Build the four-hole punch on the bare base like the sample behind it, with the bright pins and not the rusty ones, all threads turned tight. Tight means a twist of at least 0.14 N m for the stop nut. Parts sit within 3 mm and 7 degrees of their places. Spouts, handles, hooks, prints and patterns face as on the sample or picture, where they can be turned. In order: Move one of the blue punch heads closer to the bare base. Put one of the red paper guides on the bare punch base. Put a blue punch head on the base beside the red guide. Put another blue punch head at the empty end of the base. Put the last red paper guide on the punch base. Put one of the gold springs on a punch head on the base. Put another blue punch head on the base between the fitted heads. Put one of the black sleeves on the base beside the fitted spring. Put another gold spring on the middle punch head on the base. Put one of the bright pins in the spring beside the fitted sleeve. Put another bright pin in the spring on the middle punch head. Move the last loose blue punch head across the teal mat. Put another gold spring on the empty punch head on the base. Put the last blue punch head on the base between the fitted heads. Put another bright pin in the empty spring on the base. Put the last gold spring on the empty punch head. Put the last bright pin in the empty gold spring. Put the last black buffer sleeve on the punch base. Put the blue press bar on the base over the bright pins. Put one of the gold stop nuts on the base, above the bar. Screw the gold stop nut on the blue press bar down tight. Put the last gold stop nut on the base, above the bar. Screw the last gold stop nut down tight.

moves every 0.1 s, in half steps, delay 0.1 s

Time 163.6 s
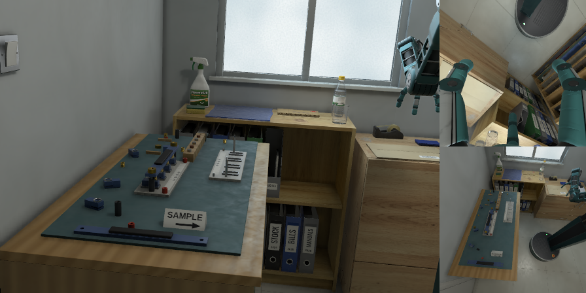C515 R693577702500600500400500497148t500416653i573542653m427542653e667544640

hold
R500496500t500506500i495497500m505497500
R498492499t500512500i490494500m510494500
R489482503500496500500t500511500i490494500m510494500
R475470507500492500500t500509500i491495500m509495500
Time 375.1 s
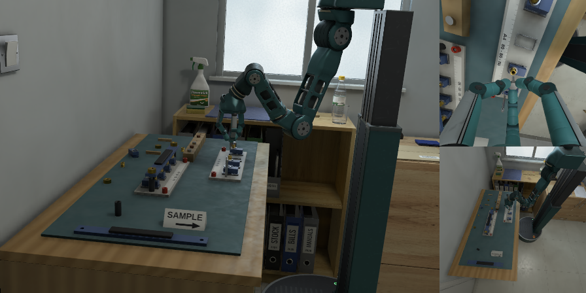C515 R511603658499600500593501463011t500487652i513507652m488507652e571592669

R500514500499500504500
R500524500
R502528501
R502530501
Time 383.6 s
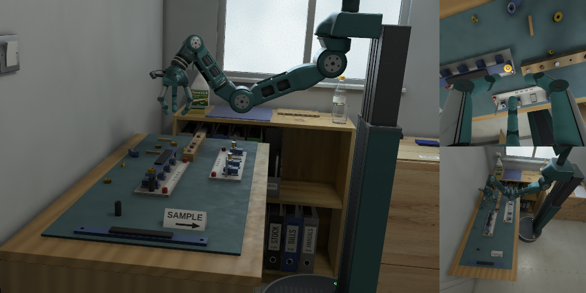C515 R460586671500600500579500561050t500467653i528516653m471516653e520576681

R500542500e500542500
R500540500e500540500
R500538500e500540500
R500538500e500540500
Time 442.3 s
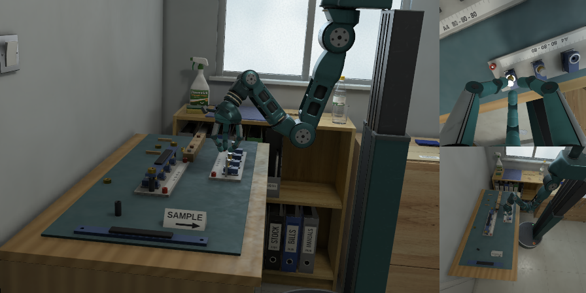C515 R504607645499600499586502550021t500481652i516509652m484509652e569594650

R443494583500532494500
R441502588500534494500
R442504591502534494500
R442508591502530494500
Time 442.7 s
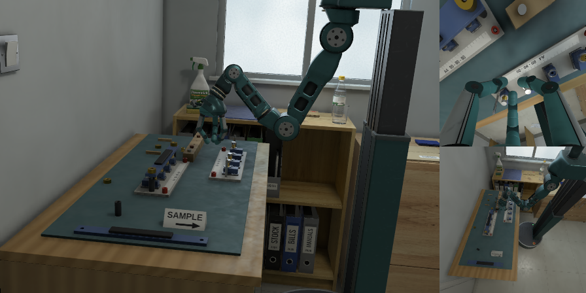C515 R492606664504600499596497528022t500481653i516509652m483510652e557589657

R442512591502528494500
R443516593502528494500
R444518591503526497500
R445522590503524497500
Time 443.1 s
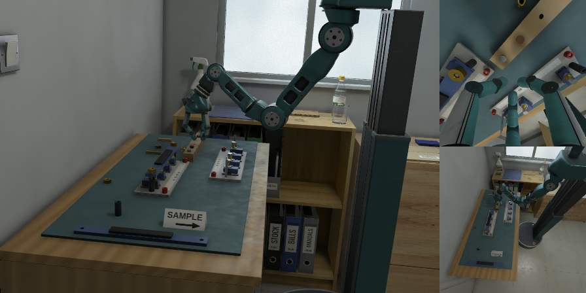C515 R480610683508600498599492507022t500481653i516509652m483510652e547582665

R447526590504524495500
R449530589504522495500
R452532586503520497500
R459534569503516497500
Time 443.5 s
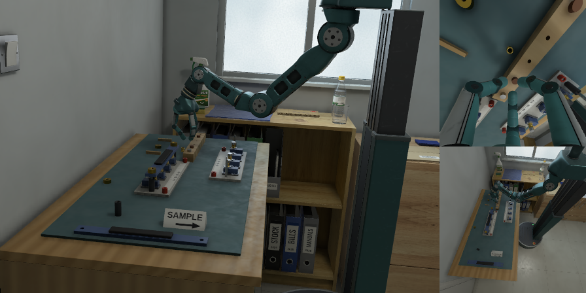C515 R470616702513599497599487491022t500481653i516509652m483510652e538572675

R471534552503512499500
R483526528502506501500
R493516510
hold
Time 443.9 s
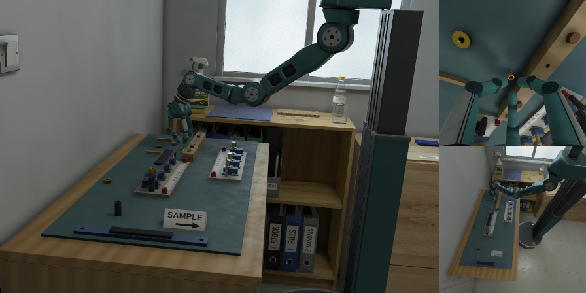C515 R466621710514599497598486485022t500481653i516509652m483510652e533565679

hold
hold
R499512497502500501500
R499524497
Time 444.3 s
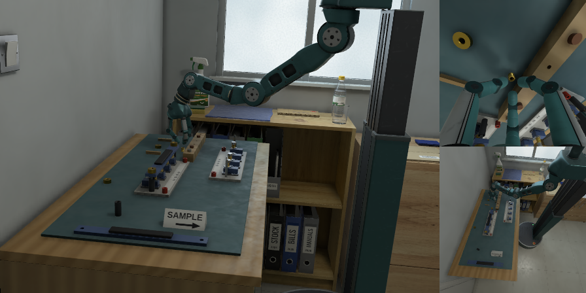C515 R465622710513599498598487485022t500481653i516509652m483510652e534566678

R501532498
R500532500
R500526500
R500514500
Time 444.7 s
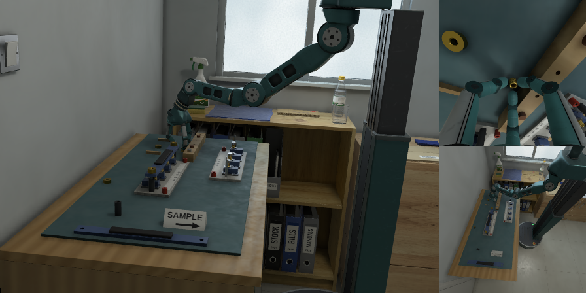C515 R465629710514599498598486485022t500481653i516509652m483510652e534566678

R500506500
hold
R500500500
hold
Rt500499500
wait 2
R502500501
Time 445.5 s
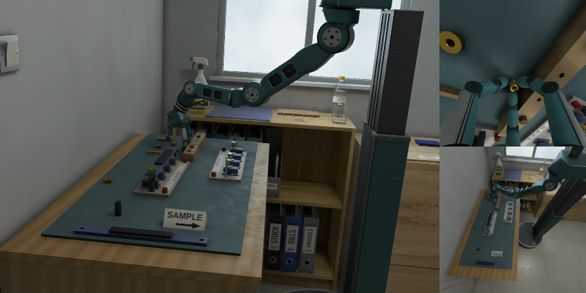C515 R465629710513599498598487485022t500480652i516509652m483510652e534566678

hold
R503500499
hold
R502500501i501501501
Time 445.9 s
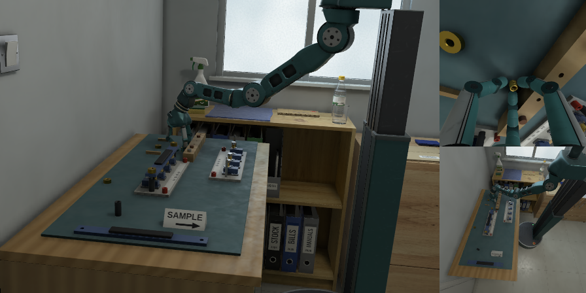C515 R466629710513599498598487485022t500480653i516509652m483510652e534566678

hold
Rt500503500i499499500m502499500
Rt500505500i496498500m504498500
Rt500505500
Rt500505500i496498500m504498500
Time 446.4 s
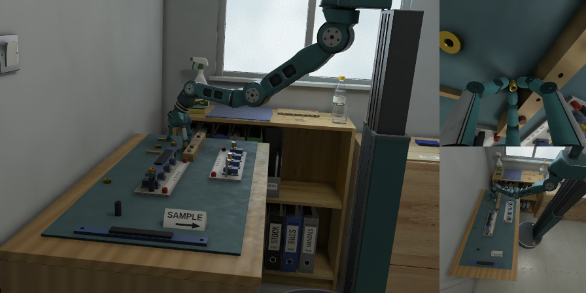C515 R466629710513599498598486485015t500484653i514508652m486508652e534566678

Rt500505500i496498500m504498500
Rt500501499i498499499m501499499
Rt500503498i495497497m504498497
hold
